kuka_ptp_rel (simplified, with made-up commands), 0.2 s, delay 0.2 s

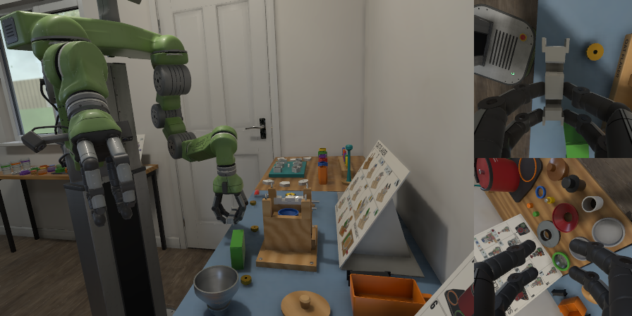R joints 29 -22 85 74 137 125 -44, 509 -430 325, 52 -27 -81, -71 39 -59, 38, tips 18 -27 147, 18 27 146, -18 27 146, -18 -27 146. L joints -25 -38 74 68 127 137 -8, 374 71 78, -3 5 -100, 95 33 -1, 13, tips 19 15 144, 18 -14 144, -18 -17 145, -18 18 145. Torso joints 747. Base. Camera 862 -671 466, -50 84 -21, 86 50 -8

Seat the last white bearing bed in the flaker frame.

R: PTP_REL {A1 -0.04, A2 0.08, A3 -0.05, A4 -0.07, A5 -0.01, A6 -0.04, A7 0.04}
R: GRIP(38.4)
L: PTP_REL {A1 -0.35, A2 7.37, A3 1.37, A4 -4.72, A5 -5.48, A6 3.50, A7 4.78}
L: GRIP(0.0)
